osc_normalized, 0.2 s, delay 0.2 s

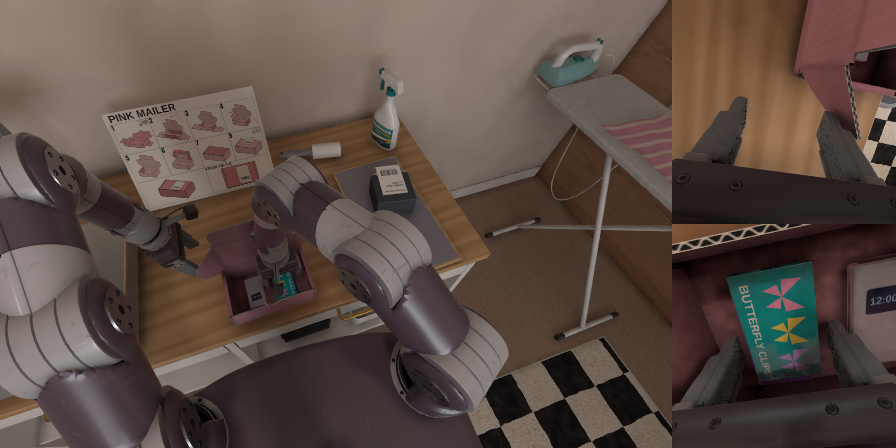R 432 22 835, 0 0 -100, -8 100 0, 80. L 482 214 966, 3 -26 -97, -100 -9 -1, 68. Base. Camera 39 -18 1678, 52 -15 -84, -27 -96 1

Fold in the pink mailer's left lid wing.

[0.000, 0.000, 0.000, 0.000, 0.000, 0.000, -0.70, 0.000, -0.164, -0.007, -0.156, -0.006, 0.002, -0.45, 0.000, 0.000, 0.000]
